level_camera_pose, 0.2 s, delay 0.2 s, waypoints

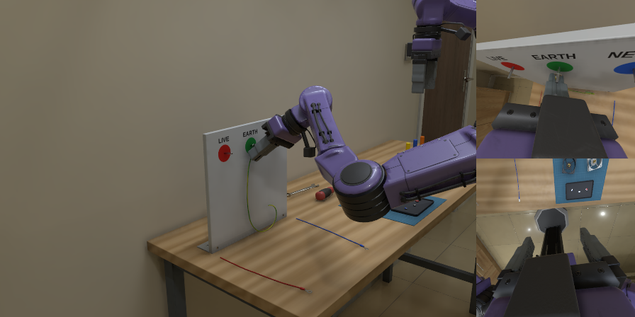R 486 138 1154, 0 100 0, 61 0 79, 94. L 36 298 1112, -71 65 27, 63 42 66, 4. Camera 1340, -1 27 96, 100 3 0
R622534539500600500561500579094 L509574528429565527563542566004

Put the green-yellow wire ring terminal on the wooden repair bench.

L512573526429565527563542566000
